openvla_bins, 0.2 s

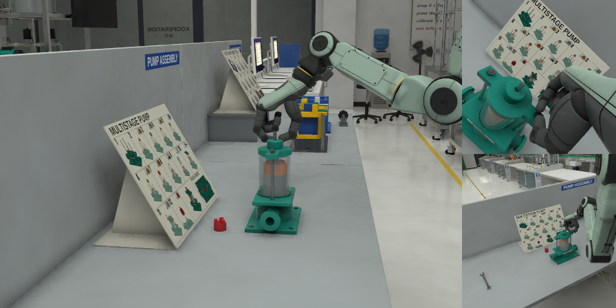R 113 -27 1462, 1 98 20, -100 1 0, 0, tips 21 42 129, 26 68 132, 8 53 85, -13 50 75. Base. Camera 448, -1 -98 -20

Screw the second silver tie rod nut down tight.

128 128 128 128 128 128 1 129 128 128 128 128 128 128 128 128 128 128 128 128 128 128
